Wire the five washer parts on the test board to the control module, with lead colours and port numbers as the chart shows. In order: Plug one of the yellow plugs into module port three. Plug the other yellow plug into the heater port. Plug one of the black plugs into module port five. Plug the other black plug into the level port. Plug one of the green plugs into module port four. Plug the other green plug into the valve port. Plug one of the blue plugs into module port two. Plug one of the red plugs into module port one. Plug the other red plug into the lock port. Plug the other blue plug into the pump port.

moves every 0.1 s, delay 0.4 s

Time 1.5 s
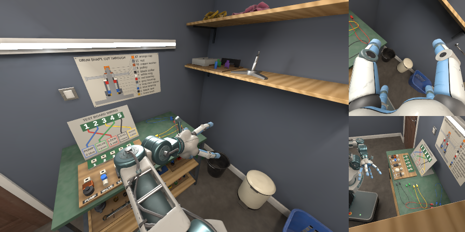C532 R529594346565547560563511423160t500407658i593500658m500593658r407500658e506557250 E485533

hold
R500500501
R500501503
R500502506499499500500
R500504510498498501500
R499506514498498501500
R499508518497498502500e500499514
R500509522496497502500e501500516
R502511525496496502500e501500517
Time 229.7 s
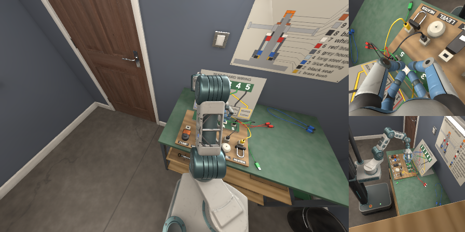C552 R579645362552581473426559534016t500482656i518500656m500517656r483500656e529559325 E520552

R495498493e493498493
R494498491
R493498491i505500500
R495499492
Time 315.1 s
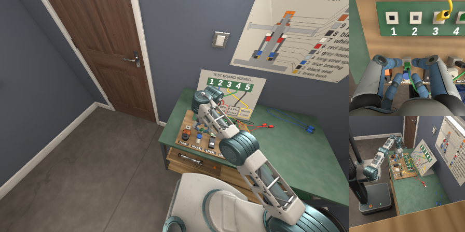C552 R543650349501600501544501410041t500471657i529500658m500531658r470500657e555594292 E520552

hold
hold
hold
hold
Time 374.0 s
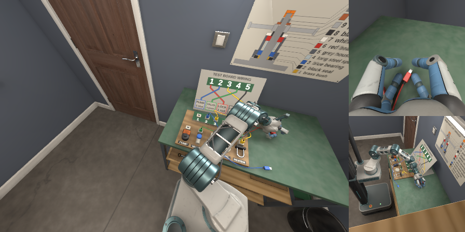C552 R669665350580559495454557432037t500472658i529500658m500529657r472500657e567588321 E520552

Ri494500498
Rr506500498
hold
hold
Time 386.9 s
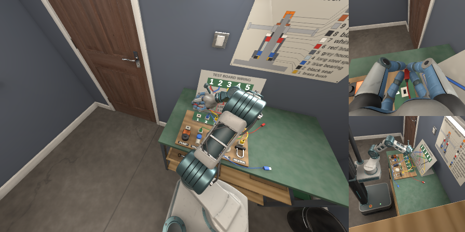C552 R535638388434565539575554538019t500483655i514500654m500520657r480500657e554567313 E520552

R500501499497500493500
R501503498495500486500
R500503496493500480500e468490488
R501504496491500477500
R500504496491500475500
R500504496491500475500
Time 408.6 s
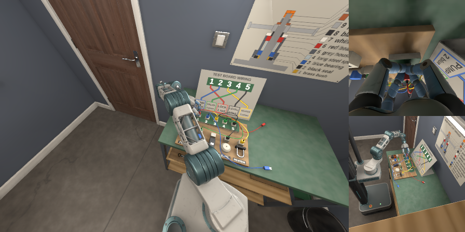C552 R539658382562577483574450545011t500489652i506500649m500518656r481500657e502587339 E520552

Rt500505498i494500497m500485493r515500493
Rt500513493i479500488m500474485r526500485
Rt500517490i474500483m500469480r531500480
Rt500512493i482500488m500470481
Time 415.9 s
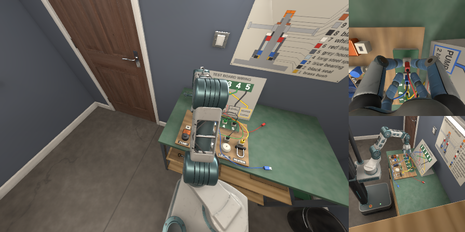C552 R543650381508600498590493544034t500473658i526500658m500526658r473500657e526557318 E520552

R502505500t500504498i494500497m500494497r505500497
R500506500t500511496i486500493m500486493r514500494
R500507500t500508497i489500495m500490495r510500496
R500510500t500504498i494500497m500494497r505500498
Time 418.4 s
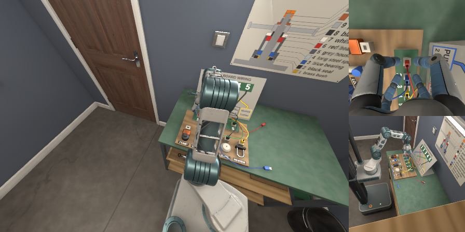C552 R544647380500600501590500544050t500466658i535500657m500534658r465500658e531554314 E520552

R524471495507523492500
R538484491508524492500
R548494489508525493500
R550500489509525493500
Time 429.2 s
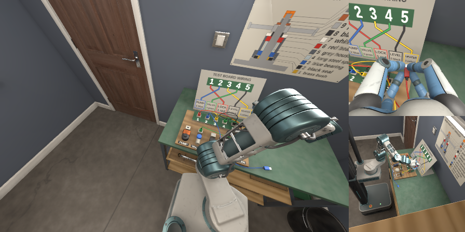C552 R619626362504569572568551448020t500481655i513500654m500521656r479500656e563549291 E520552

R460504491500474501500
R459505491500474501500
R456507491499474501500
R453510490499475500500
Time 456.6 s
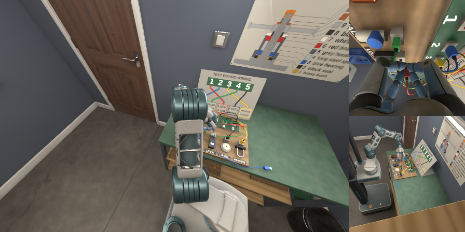C552 R557649349555581481577459548020t500482655i513500654m500521656r479500656e509559308 E520552

R495497497
R495499493
R497502491
R499506491
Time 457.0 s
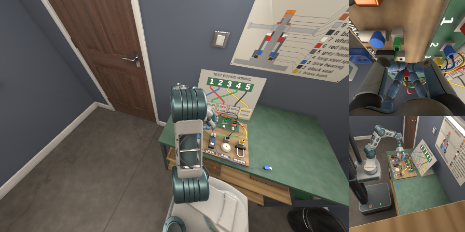C552 R555647349555581481577459548020t500482655i513500654m500521656r479500656e509558307 E520552

R500509493
R501510495
R501510498
R501509500e498507502
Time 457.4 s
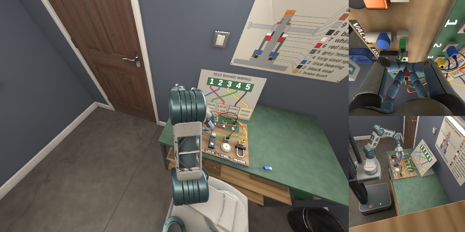C552 R554648346555581481577459548020t500481655i513500654m500521656r479500656e508558305 E520552

R501507500e499504501
Re499503500
R501502500
hold
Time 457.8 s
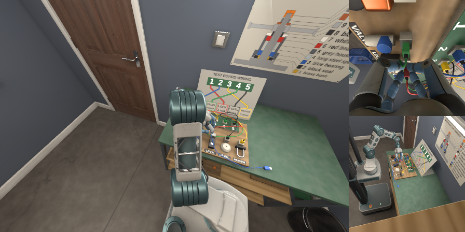C552 R554652344555581481577459548020t500481655i513500654m500521656r479500656e508558305 E520552

hold
hold
Ri501500500
hold
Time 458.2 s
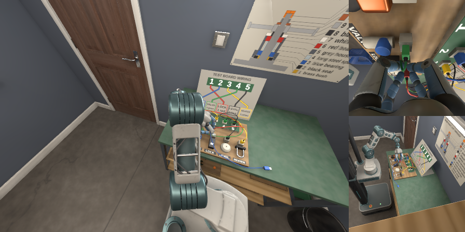C552 R554654345555581481577459548020t500481655i513500654m500521656r479500656e507560305 E520552

hold
Rt500500501
hold
hold
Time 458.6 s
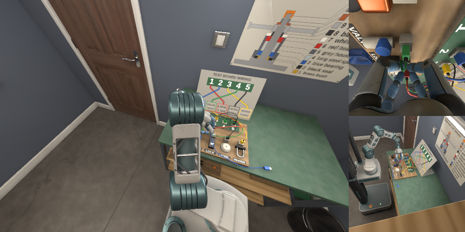C552 R554654344555581481577459548020t500481655i513500654m500521656r479500656e507560305 E520552

Ri499500500
Rm500495498
Rr505500498
Rt500501499
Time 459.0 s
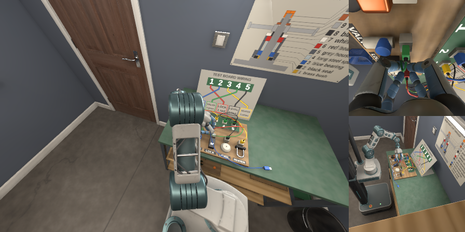C552 R554654344555581481577459548020t500481656i514500654m500521656r479500656e507560305 E520552

Rt500501499
Rt500501500
hold
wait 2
R504500498500500498500
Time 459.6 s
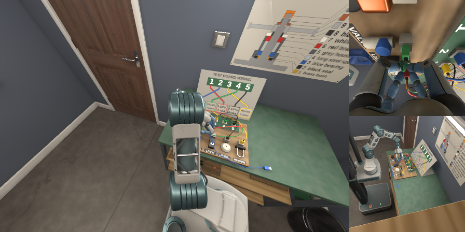C552 R554654344555581481577459548019t500483656i513500654m500520656r479500656e507560305 E520552

R507500497499500497500
R508501496499500497500
R508501496499500497500
R505500497
R502500499500500499500
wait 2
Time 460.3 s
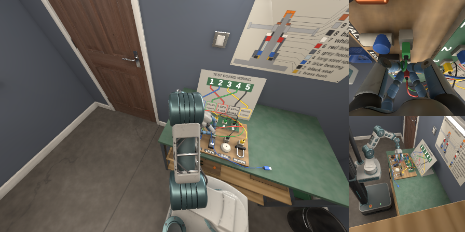C552 R557654343558579480576457549019t500483656i513500654m500520656r479500656e507560306 E520552

hold
hold
hold
hold
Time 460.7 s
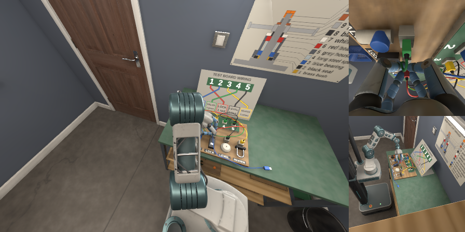C552 R558654343559578480575456549019t500483656i513500654m500520656r479500656e507561306 E520552

hold
R504499499501500504500
R509498497503500507500
R512496495504500509500
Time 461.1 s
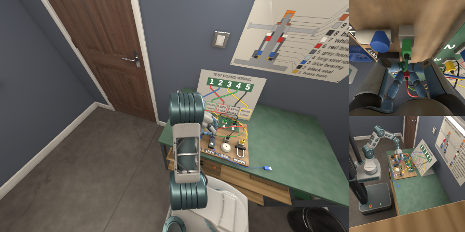C552 R558654343559578480575456549019t500483656i513500654m500520656r479500656e507561306 E520552

R513497495504500511500
R513498495503500511500
R514498495503500509500
R511498496502500507500i499500500
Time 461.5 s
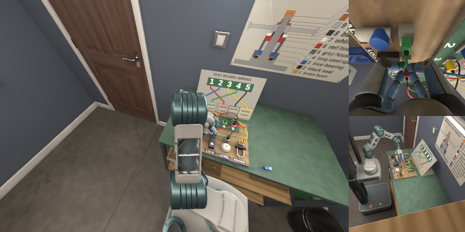C552 R560654342555581481577458548019t500483656i513500654m500520656r479500656e510559304 E520552

R508499497502500505500
R505499499501500503500
hold
hold
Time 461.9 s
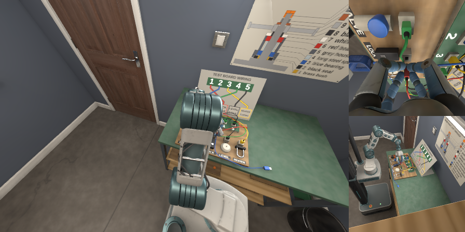C552 R565653340543589486583468546019t500483656i513500654m500520656r479500656e516554298 E520552

hold
R501503499
R501506498
R500505499
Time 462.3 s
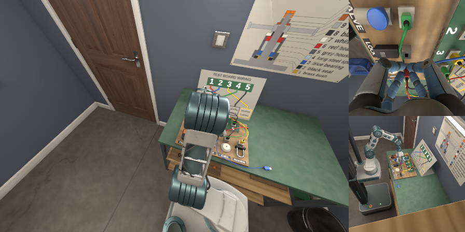C552 R567652340538591487584471546019t500483656i513500655m500520656r479500656e519553296 E520552

R498502500
R497499501
R496497501500500499500
R493497502499500498500
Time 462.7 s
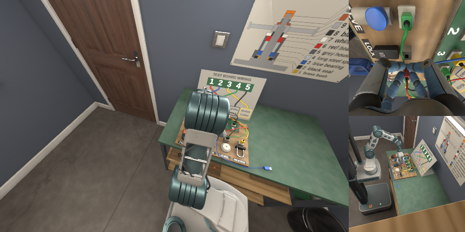C552 R567654340538591487584471546019t500483656i513500655m500520656r479500656e519553296 E520552

R490499503498500496500
R490501504497501494500
R489501505497501493500
R489501505497501493500
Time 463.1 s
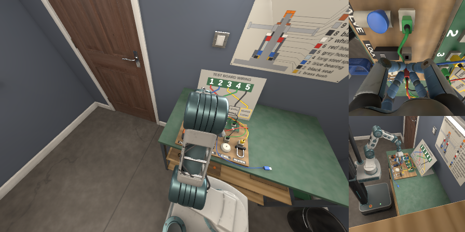C552 R565653340539591487584470546019t500483656i513500655m500520656r479500656e518553296 E520552

R490501504497501492500
R493501503497501493500
R496502501498500495500
R498502501
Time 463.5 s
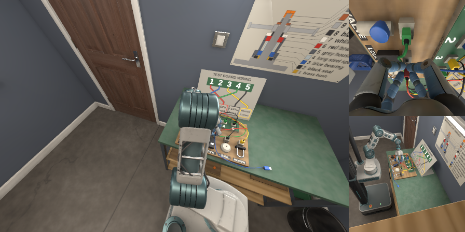C552 R561653342547587483582465546019t500483656i512500654m500520656r479500656e514555300 E520552

R499503500
R500504500
R500505500
R500504500
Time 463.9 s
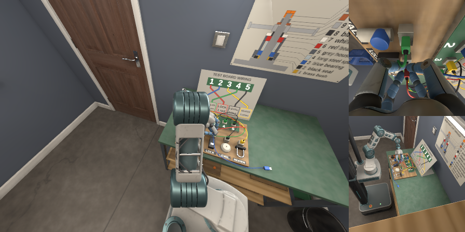C552 R559654342554582480579460547019t500483656i512500654m500520656r479500656e510558305 E520552

R500505500
R501504499
hold
hold
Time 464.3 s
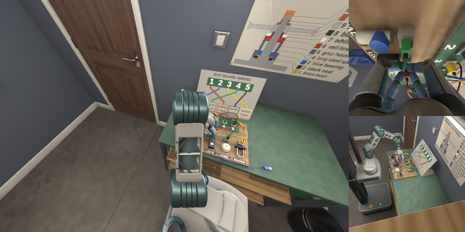C552 R558655343554582480579460547018t500483656i512500654m500520656r479500656e510559305 E520552

hold
R502491500
R505481499
R510477498
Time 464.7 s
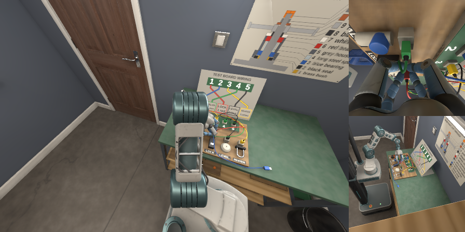C552 R558656343554582480578460547018t500483656i512500654m500520656r479500656e510559306 E520552

R514478497
R518480497
R519482496
R520487494
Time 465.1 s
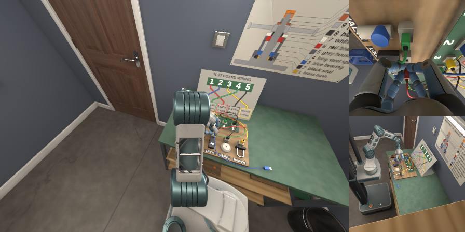C552 R560651342554582480579460547018t500483656i512500654m500520656r479500656e510558304 E520552

R520492493
R513496496
hold
hold
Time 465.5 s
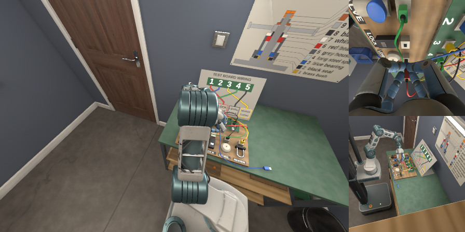C552 R567642341554582480579460547018t500483656i512500654m500520656r479500656e514554301 E520552

hold
hold
R499507503499500499500
R499514505499500498500
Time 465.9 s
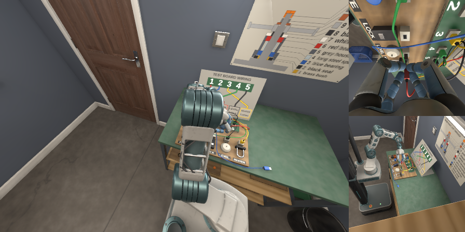C552 R572641339554582480579460547018t500483656i512500654m500520656r479500656e516553300 E520552

R499518506499500497500
R498518504499500497500
R498517502500500498500
R498517501500500499500
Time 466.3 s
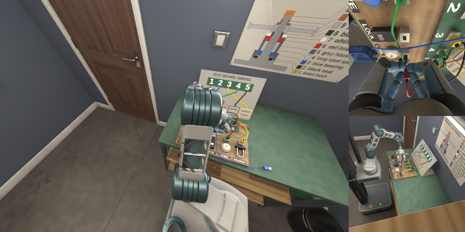C552 R571643340555581479578459547018t500483656i512500654m500520656r479500656e516553301 E520552

R497515500
R493513501
R488507501
R484503501
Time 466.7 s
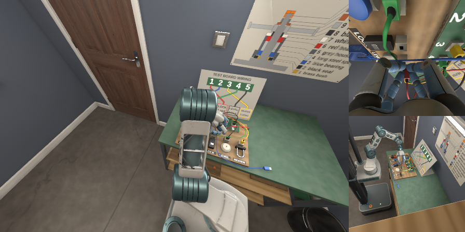C552 R571651342558579478577457548018t500483656i512500654m500520656r479500656e515557306 E520552

R482500501
R482499502e489505497
R483499502
R485500502
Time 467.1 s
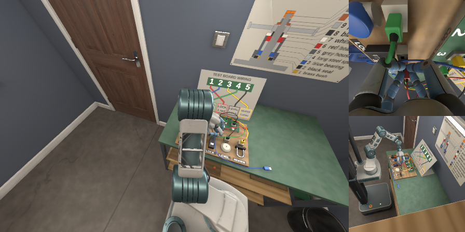C552 R567655342558579478577457548018t500483656i512500654m500520656r479500656e514559309 E520552

R491500502
hold
hold
hold
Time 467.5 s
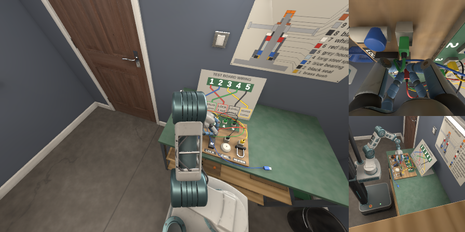C552 R560655343558579478577457548018t500483656i512500654m500520656r479500656e509561307 E520552

hold
hold
hold
R500502500
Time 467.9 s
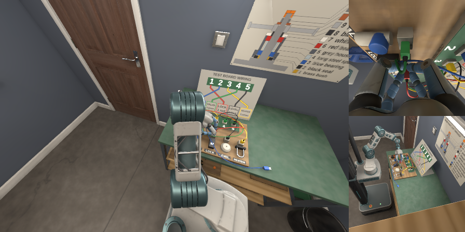C552 R558655343558579478577457548018t500483656i512500654m500520656r479500656e508561307 E520552

R500503500
R500504500
R499504500
R499504500
R499504500
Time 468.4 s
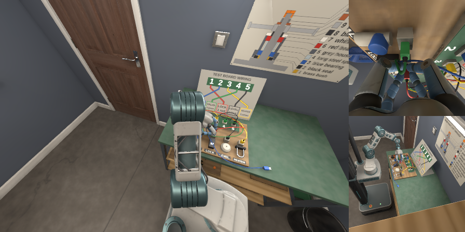C552 R558655343558579478577457548018t500483656i512500654m500520656r479500656e508561308 E520552

hold
hold
R500502500500500500500
hold
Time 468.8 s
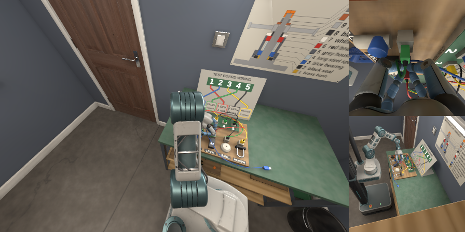C552 R558657343558579478577457547018t500483656i512500654m500520656r479500656e508562308 E520552

hold
hold
hold
R501503499500500500500t500505498i493500497m500487495r513500495
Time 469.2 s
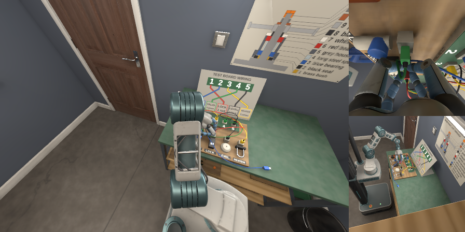C552 R557657343558579478577457547018t500483656i512500654m500520656r479500656e508562308 E520552

Rt500511494i483500490m500477488r523500488
Rt500516491i477500484m500470482r530500482
R501502500500500499500i480500486r530500482
Rm500471482
R501502500501500500500i483500488
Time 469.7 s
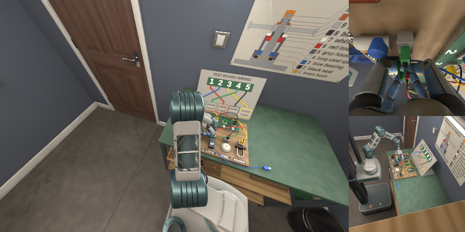C552 R558657343558579478577456547017t500484655i511500654m500520656r480500656e508562308 E520552

hold
hold
R500502500
R500503500
